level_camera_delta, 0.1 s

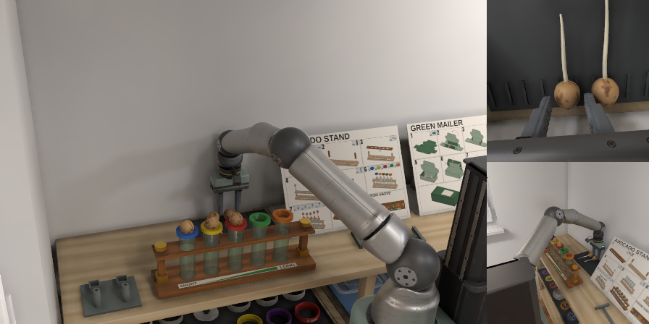R -16 940 1544, 0 100 0, -94 0 -34, 43. Base. Camera 985, 1 45 89, 100 -3 0

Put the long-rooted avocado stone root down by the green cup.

R500513500500500500500 B500500500
